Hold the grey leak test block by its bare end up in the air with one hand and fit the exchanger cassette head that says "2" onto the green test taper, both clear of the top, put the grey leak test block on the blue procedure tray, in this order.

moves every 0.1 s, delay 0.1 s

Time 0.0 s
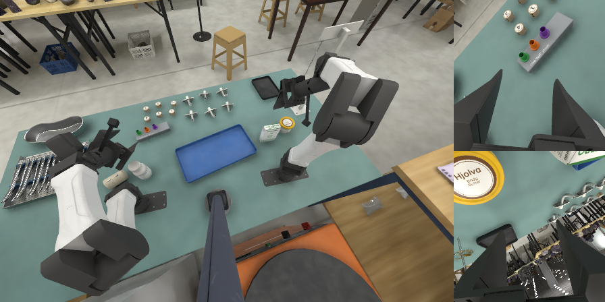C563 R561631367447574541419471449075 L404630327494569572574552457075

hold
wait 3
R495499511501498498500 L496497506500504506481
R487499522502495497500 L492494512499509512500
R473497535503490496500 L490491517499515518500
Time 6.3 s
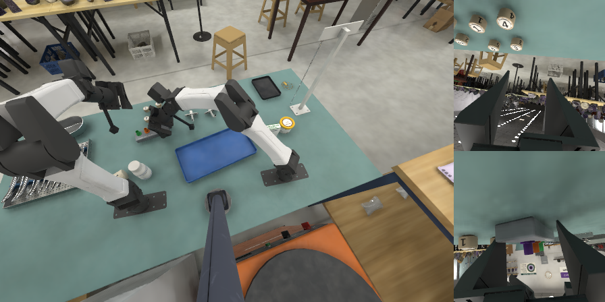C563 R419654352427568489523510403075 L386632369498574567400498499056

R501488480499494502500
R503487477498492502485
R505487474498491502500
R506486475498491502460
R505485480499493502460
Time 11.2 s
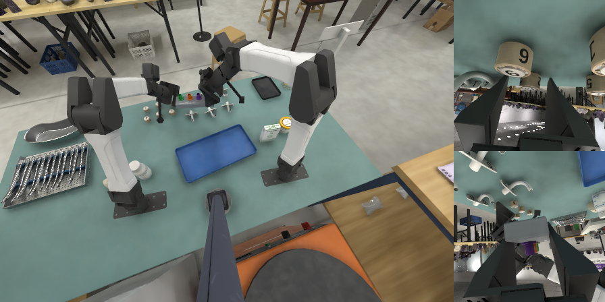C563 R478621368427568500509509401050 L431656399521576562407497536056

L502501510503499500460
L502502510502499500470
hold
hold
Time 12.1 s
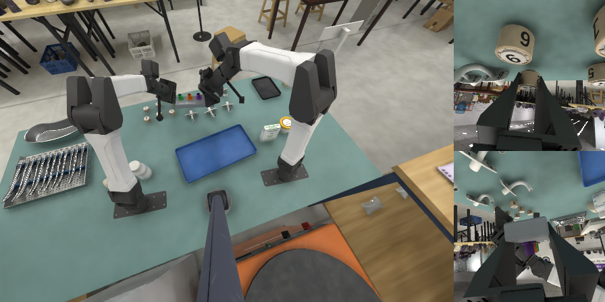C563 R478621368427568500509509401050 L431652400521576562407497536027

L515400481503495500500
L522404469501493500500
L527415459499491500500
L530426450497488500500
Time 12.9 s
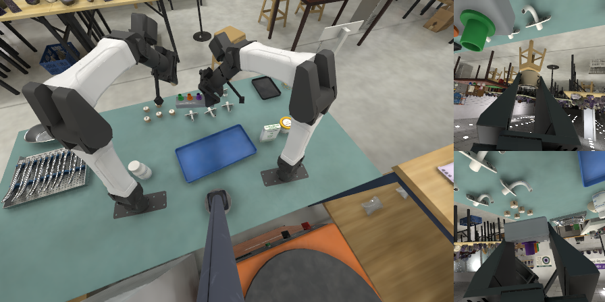C563 R478621368427568500509509401050 L447610385516573566404497527027

L516476451498485501500
L510494463499487501500
L507506476501490500500
L502512485
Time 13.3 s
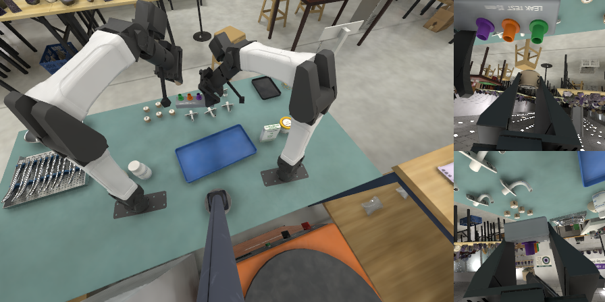C563 R478621368427568500509509401050 L455601375512573567402498520027

L501510493
L501500499
hold
hold
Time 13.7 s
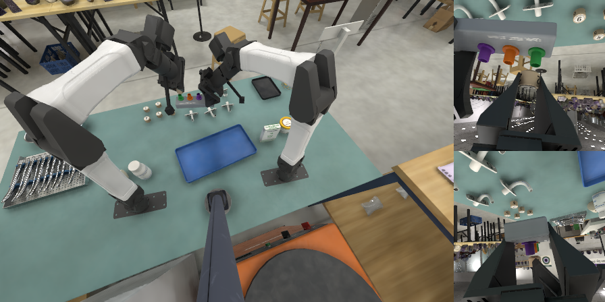C563 R478621368427568500509509401050 L455608370507576564401496515027

hold
R503490498498501503500 L497492501503498499500
R504491502497505503500 L493495502502498499500
R504491503496505503500 L493496502
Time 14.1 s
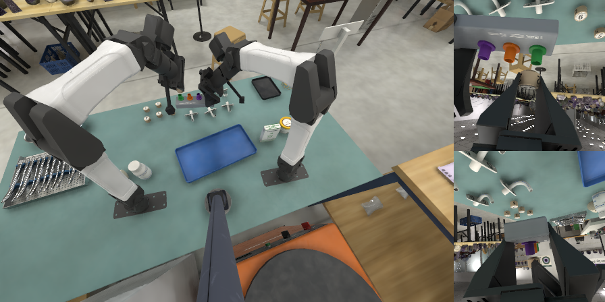C563 R478621368427568500509509401050 L455607371507575566401497515027

L493496502501498500500
L495496501
R500490499498502503500
hold
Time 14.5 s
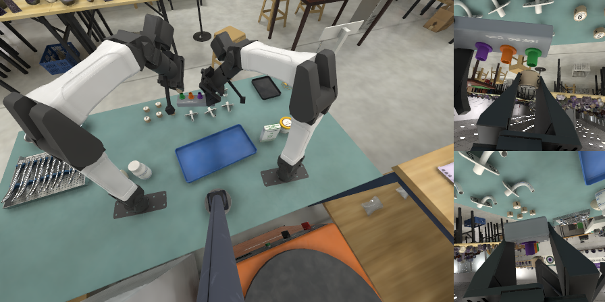C563 R479621369427568501505507400050 L455607371507575565401497514027

hold
R498491499499502503500 L497498501501501501500
R497491499498502503500 L497502502500503503500
L497506503499503504500
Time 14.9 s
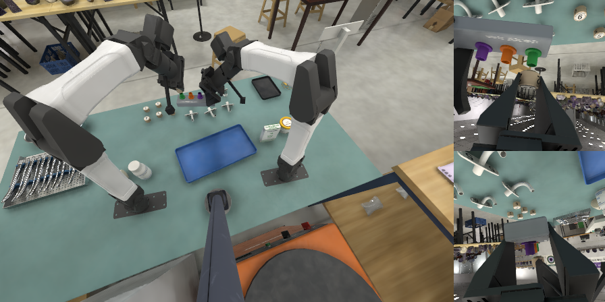C563 R479621369427568501504506400050 L455607371507575565401497514027

L498511504498503504500
L499515505497502504500
L499518506496501503500
L499520506495501503500
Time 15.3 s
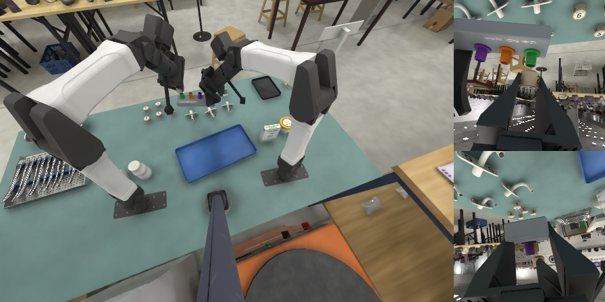C563 R479621369427568501503505400050 L454608371507576565401495516027

L499520506
R497491500500501503500
L498511504498500502500
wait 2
R497491501501500503500 L499504503499500501500
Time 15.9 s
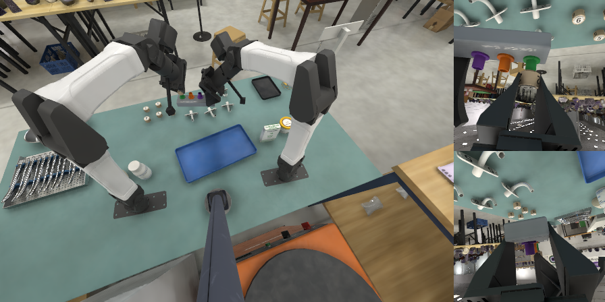C563 R479621369427568501503504400050 L455611372506577563402494517027

R496491501502499503500 L499498502501500500529
L500497501
hold
hold
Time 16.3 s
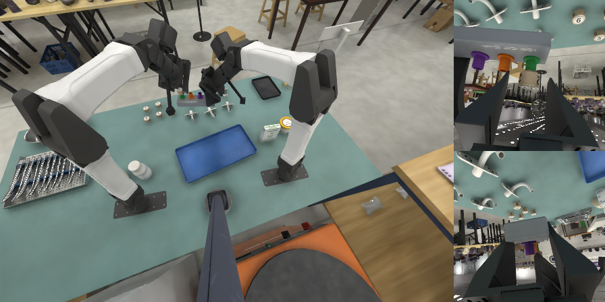C563 R479621368427568501503504400050 L455610372506577563402494517056

R497491502 L499496500501500499519
L498492493502499494500
L497486484502498489500
L495483472502497482500
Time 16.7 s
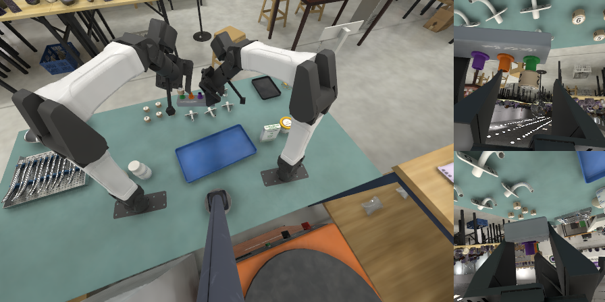C563 R479621369427568501503504400050 L455610371506577563402494517075

L493478465502496477500
L495479471503496472500
L499484480503496469500
L502493490502497467500
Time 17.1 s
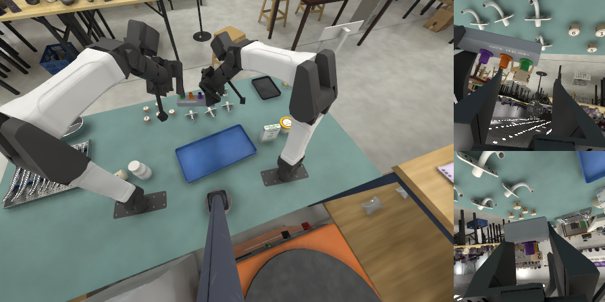C563 R479621369427568501503504400050 L451607363514576563401507513075

L504499495501498467500
L505501498501498466500
L506497498502499466500
L506494499503499465500
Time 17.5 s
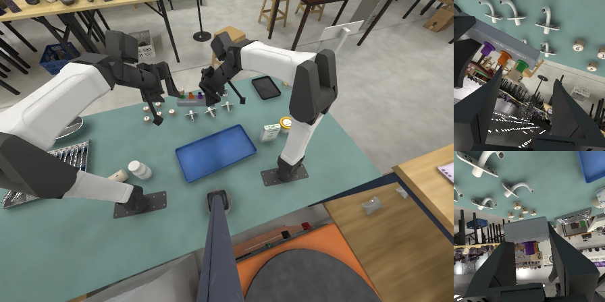C563 R479621369427568501503504400050 L448610360531571564407536506075

L506491500504499465500
L505491500504499465500
L504491499504499465500
L503490499505499466500
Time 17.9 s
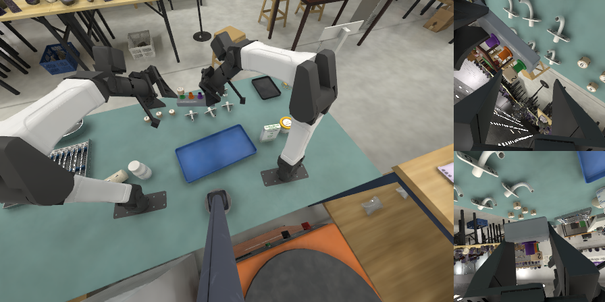C563 R479621369427568501503504400050 L446612359546560565420560501075

L502490499505499466500
L502492500504499466500
L502495501502499466500
L502496502502499466500
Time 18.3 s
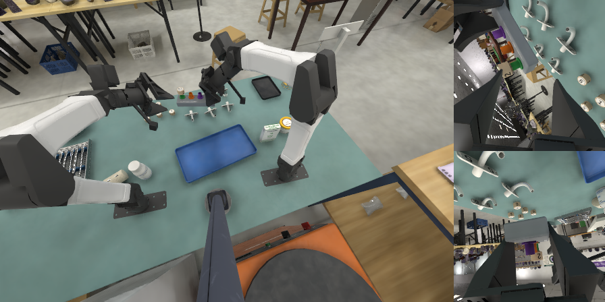C563 R479621369427568501503504400050 L445615359558546567440580497075

L503497503501498466500
L503498504501498466500
L504498504501498466500
L506494507502497468500
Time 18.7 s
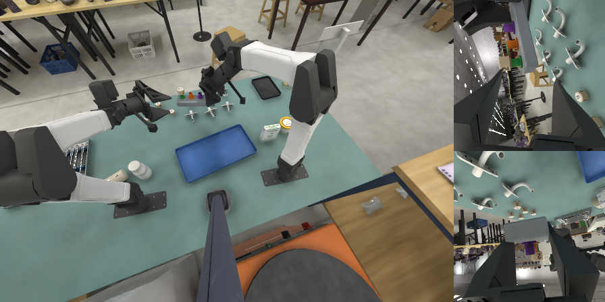C563 R479621369427568501503504400050 L445618359566530569465594493075

L509489509504496471500
L509484509505496477500
L508482507506497482500
hold
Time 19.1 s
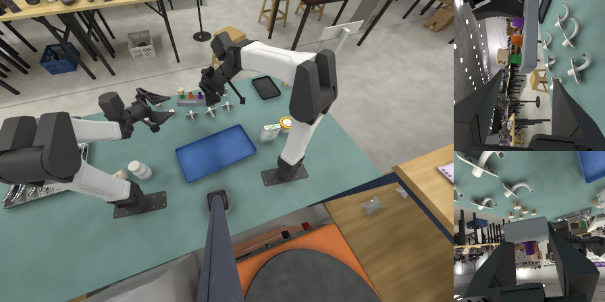C563 R479621369427568501503504400050 L446619361569514571490599490075

hold
hold
hold
hold
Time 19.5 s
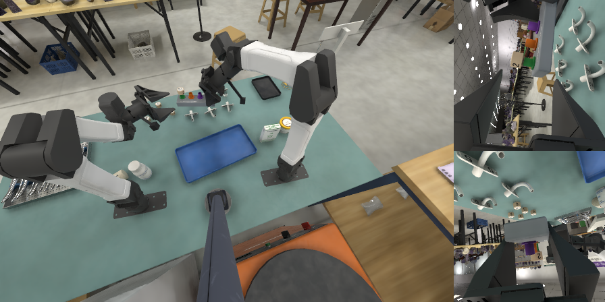C563 R479621369427568501503504400050 L447615362569506572496600496075

L502506499
L502506500
L506502505500500499500
L510498511503500499500
L515497515
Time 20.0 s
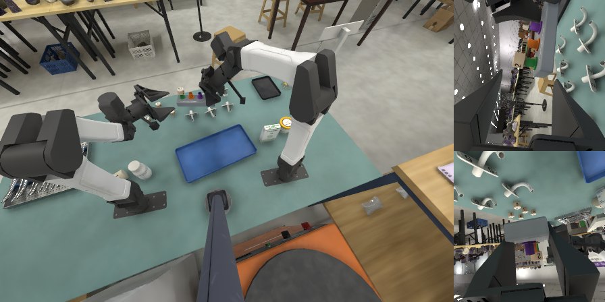C563 R479621369427568501503504400050 L447614362569505572497600497075

L517495518504499498500
L518492523
L518492526
L519496528502497499500
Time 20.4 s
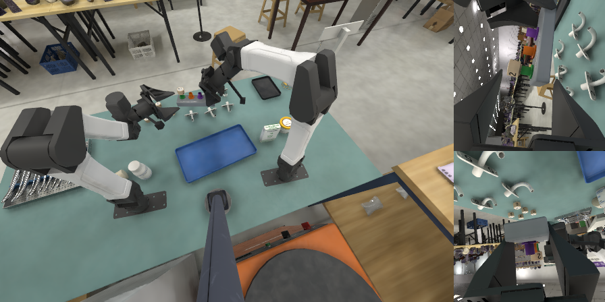C563 R479621369427568501503504400050 L451615364570504571497600496075

L519500528499497499500
L516501525
L512502521498497499483
L507505514498497499500
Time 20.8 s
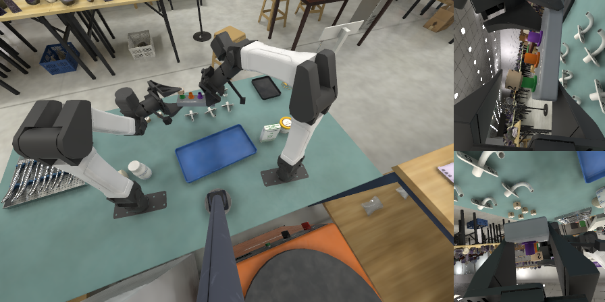C563 R479621369427568501503504400050 L458615370571503571498600498075

L503507508499497499476
L502506505
R496492501 L501506503499498498500
L501508502
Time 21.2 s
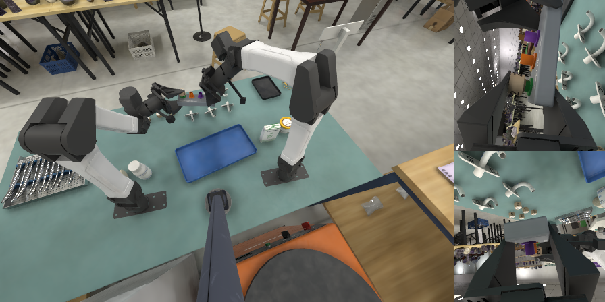C563 R480621369427568501502504400050 L459616372570504571497600498052

L501508502
L501508502
L501508502498498499500
hold
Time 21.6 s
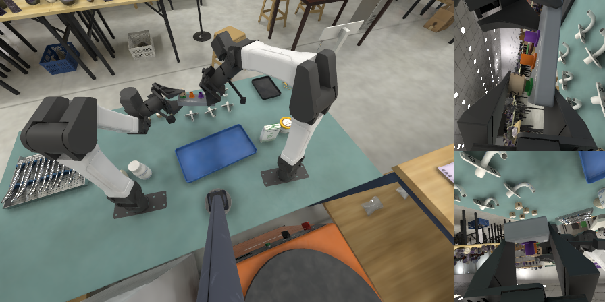C563 R480621369427568502502505400050 L460616372570503571498600498052

hold
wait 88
L501507501498499499523
L500506498
L493499490502500500500
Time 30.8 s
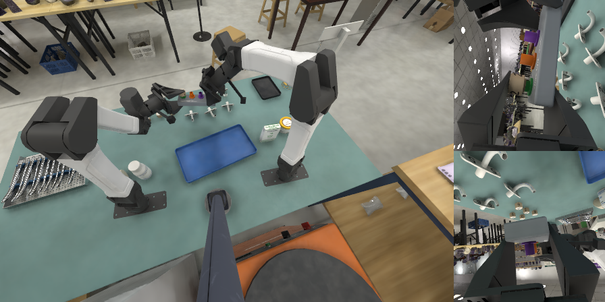C563 R480621369427568502502505400050 L460616372570503571498600498054

L484493479505501501500
L470492466506502502500
R495492498501498503500 L460487457506502502500
R495494487501494502500 L455480463504499505500
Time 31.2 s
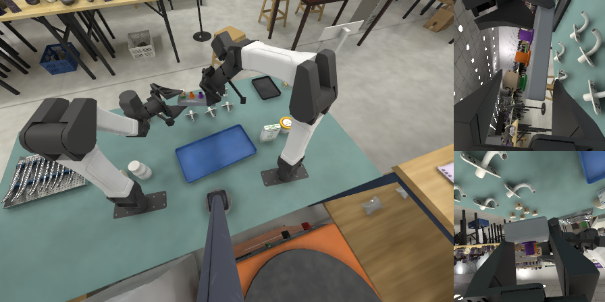C563 R480621369427568502502505400050 L458618370570504572498600497075

R496498474501489501500 L458479474500497508500
R497505460502482500500 L462482485492495512500
R499512447502476499500 L463491494484492514500
R504515440503472499500 L462498502478490515500
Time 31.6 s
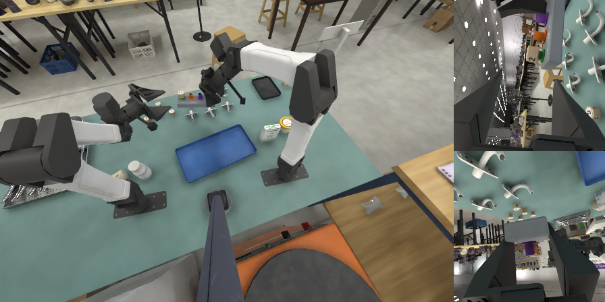C563 R479623366428569499507506400050 L442611361564504576493600501075

R508514441503470500500 L462503505476489515500
R513513444504469501500 L468515503475490513500
R518514448504469502500 L475525501476492509500
R524515451503469504500 L485527497481495506500
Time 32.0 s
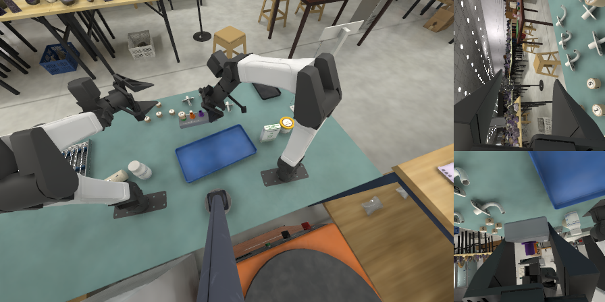C563 R481630351433573483530505405050 L431607364555522580481597486075

R530516454502470505500
R533517457501470506500
R533519462501472507500
R524527473500478507500 L494504503497498502500
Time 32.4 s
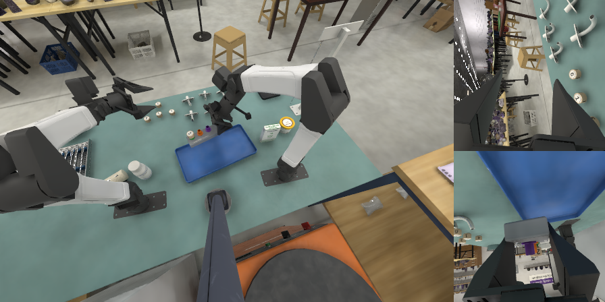C563 R489638340440574469552506415050 L429612363552535578478593472075

R515535485500484506500
R505536492500490506500
R497534498
R492530502
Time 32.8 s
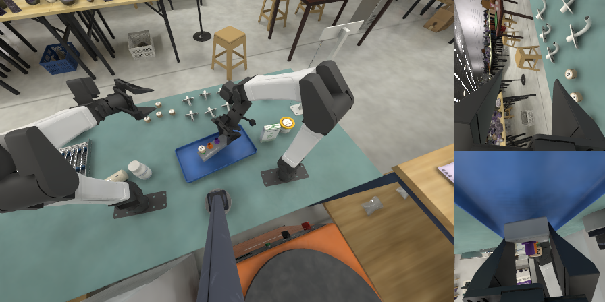C563 R496646333446573459565505424050 L429613362552537577477593471075

R491524503
R490517504
R492514504
hold
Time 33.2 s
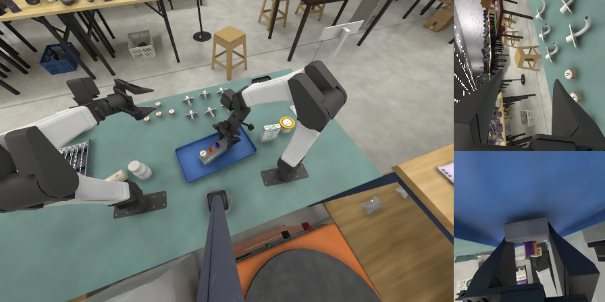C563 R496655332445572457567507426050 L429613362552537577477593470075

hold
hold
hold
R502510502501500499520
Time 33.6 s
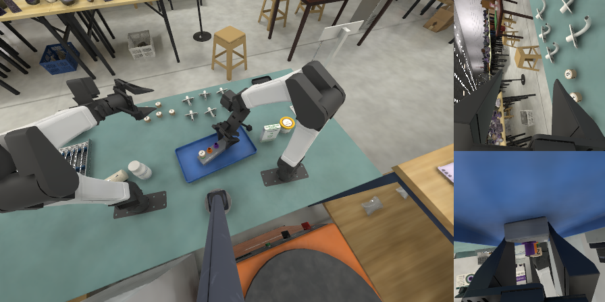C563 R494656332443570457567509427050 L429613362552537577477593470075

R504507502
R503492505502500500500
R506475506502500500500
R509457509502500501500
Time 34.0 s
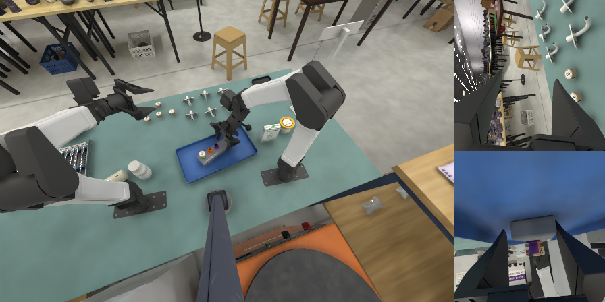C563 R494655333443570457567510427070 L429613362552537577477593470075

R513440513
R517434516
R523441512
R525457505500498498500
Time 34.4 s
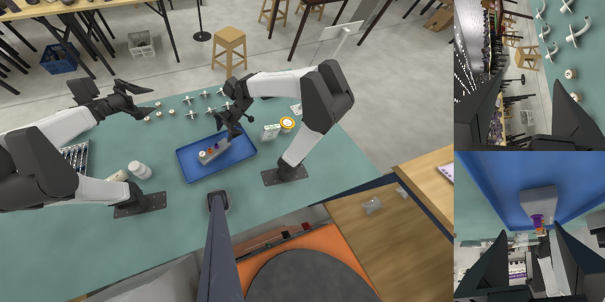C563 R495641339440570461566515426070 L429613362552537577477593470075

R523471498
R517481494
hold
hold
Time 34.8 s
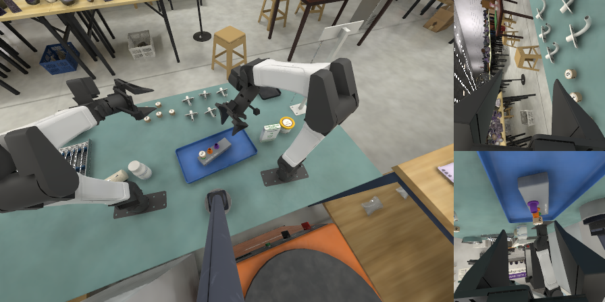C563 R500634339442570459567512426070 L429613362552537577477593470075

hold
hold
hold
R502490503503500501500
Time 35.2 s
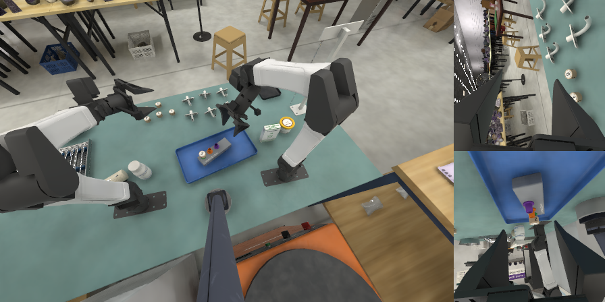C563 R502634338443570457567510427070 L429613362552537577477593470075

L494500505
hold
hold
hold
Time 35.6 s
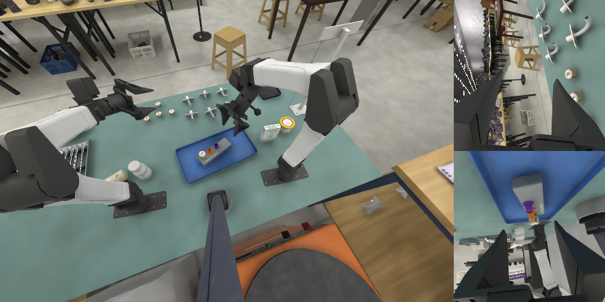C563 R502634338443570457567510427070 L429613362552537577477593470075

hold
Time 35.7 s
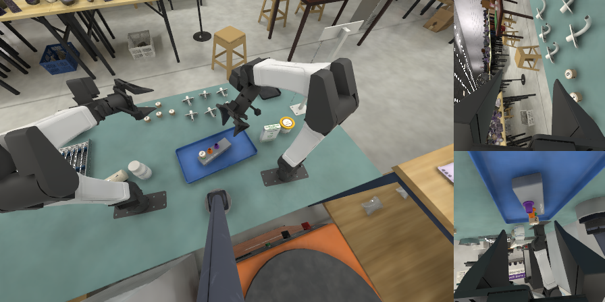C563 R502634338443570457567510427070 L429613362552537577477593470075

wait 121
R502492502
done
